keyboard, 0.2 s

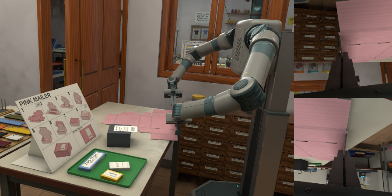R 214 481 1675, 2 54 -84, 99 -10 -5, 2. L 199 481 1349, 10 54 84, -99 10 5, 2. Base. Camera 535, 1 24 97, 100 -6 0

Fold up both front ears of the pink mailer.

R> a10 f2 i1 e3 l13 x2 L> a9 f3 w1 k2 q3 l13 x2
